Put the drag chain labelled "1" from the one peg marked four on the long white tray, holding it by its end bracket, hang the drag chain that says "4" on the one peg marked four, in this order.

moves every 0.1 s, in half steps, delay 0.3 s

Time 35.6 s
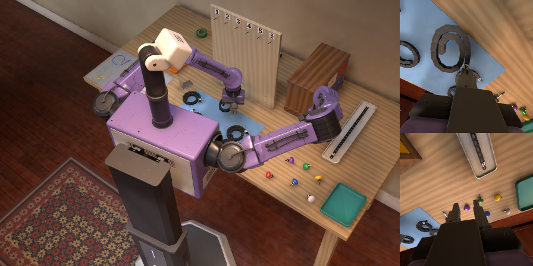C552 R589868532491599496552501415033e576770466 L514879580503600499599497486002e449776566

R350452544495568533500e480464511 L508356521482436475500
R358450547498568534500e484470502 L507362520478442466500
R367446549502568536500e489476491 L507372518473450458500
R377444552506568537500 L505380519470456452500
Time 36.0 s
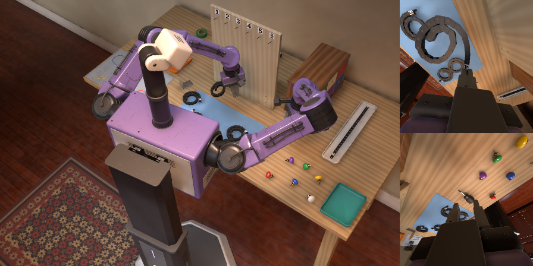C552 R563861539475597498515502401033e572763470 L516854583512599497596489526002e441759564

R389442555510566537500 L503384519469458450500
R397440556514566539500 L502386520468460449500
R408438556519566537500 L502392520466462448500
R416436558522566536500 L500398520464466447500
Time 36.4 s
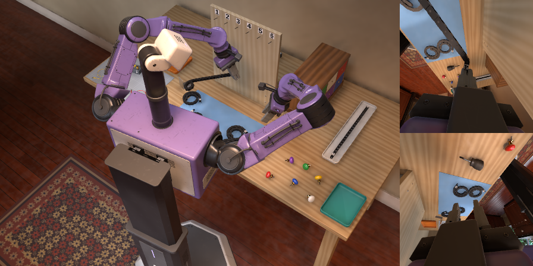C552 R540851547458590513475502403033e569758470 L517831587538592489579474556002e426749566

R426434560527564533500 L498410519461470448500
R434434561530564532500 L497420518459474449500
R445432561535562530500 L497434518454480450500
R454430561536562528500 L494442519452484449500
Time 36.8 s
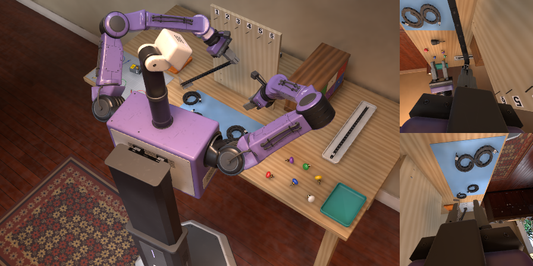C552 R525841557451577540440503420033e568755466 L517813590567573484555467577002e408748571

R463428560540562524500 L492452518451490448500
R468428558541562520500e470468529 L491458520451492448500
R475426557546562515500e458462547 L489462521450494450500
R480424557547560512500e446460564 L489464521453494453500
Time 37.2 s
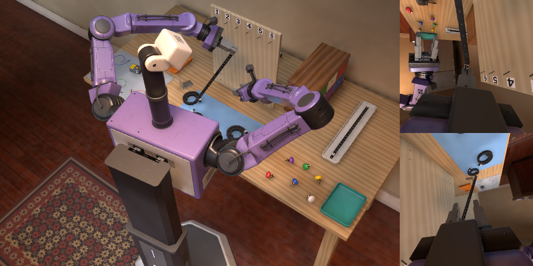C552 R516829567459559570415503448033e566752464 L517801592587544477536476590002e393758578

R488422554549560508500e434460578 L488472517464494463500
R493424551550560506500e419462587 L493482512474496474500e483564508
R497426547549558504500e406466590 L498492506487498486500
R497430542547554503500e399472587 L499498502
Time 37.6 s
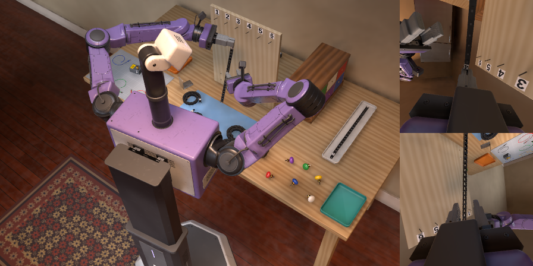C552 R512816577484535592402504482033e560746472 L515794596596511473528495596002e384776583

R495444531539544501500 L500500500497500497500
R496460520528532501500
R498478510515520500500
hold
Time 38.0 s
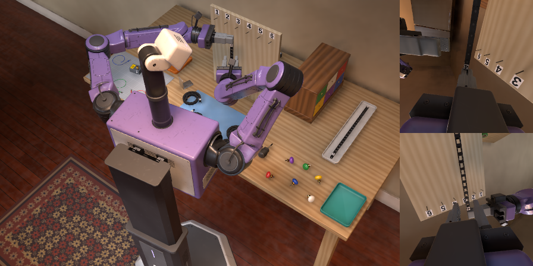C552 R511803585515509598401502515033e546741487 L514792597596500474526500596002e382784584

hold
hold
L501502498
hold
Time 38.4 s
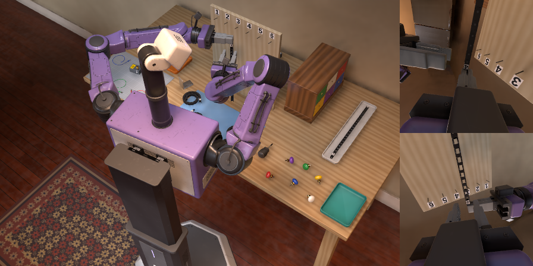C552 R511799587527501596404500527033e537739493 L514792597596500474526501596002e382785585

R500502504
R502502510
R504502521500500500497
R505504535
R506504542500498500500
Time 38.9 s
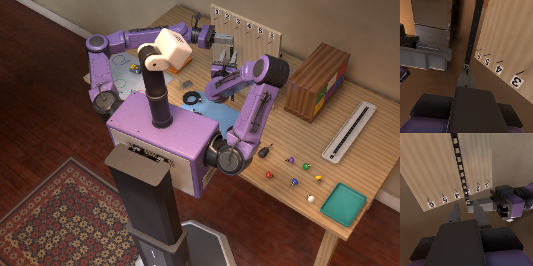C552 R511799587527500596404500527033e537739494 L514792597596500474526501596002e382785585

R509504541
R507502534
R506502522
R503502512
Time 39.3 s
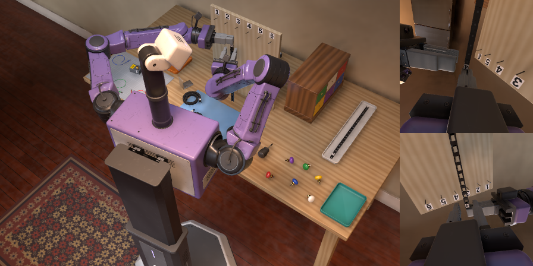C552 R511800592527500596404500527030e538741496 L514792597596500474526501596002e382785585

hold
hold
hold
R500502500500500500470
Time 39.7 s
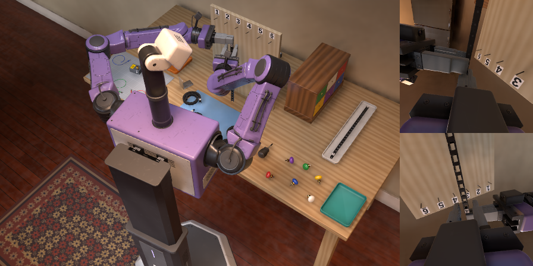C552 R513800597526500597403500526030e539743497 L514792597596500474526501596002e382785585

hold
hold
hold
hold
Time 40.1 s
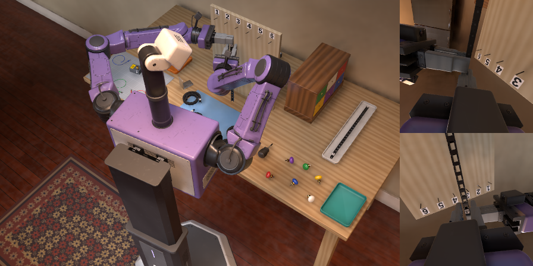C552 R513800597526500597403500526011e539743497 L514792597596500474526501596002e382785585

hold
L500502500500500500514
hold
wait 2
L496502500500500500503
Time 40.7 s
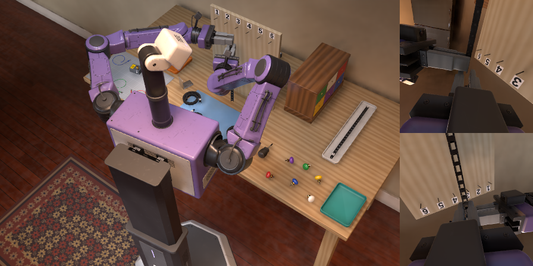C552 R513799597526500597403500526011e539743498 L514792597596500474526501596016e382785585

L486500503
L467498512500500500506
L443496521
R501502503500502500500 L423496537
R506504507500506500500 L412500551
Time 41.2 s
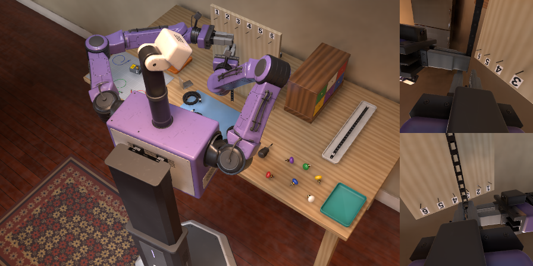C552 R513800597526500597403500526011e539743498 L514792597596500474526501596019e381785584

R514506517500514500500 L412500562
R527510529500524500500 L416504564
R537512540500534500500 L431502555
R541514546500540500500 L450502540
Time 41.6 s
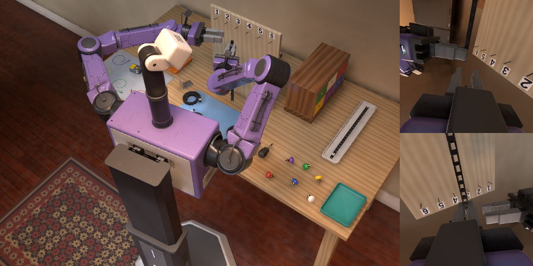C552 R513800597527500596404500527011e538744498 L502791602597500474526501597025e373784582

R543516547500542500500e450526546 L470502524
R542514544500540500500
R536512537500534500500
R526508526502526501500 L500502500
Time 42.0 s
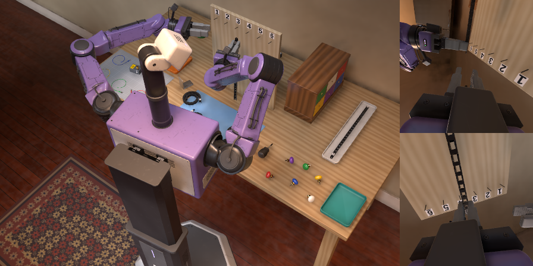C552 R519801604543500590410500543011e533747504 L490791612596500474526501596025e368785579

R515506515502516501500
hold
hold
hold
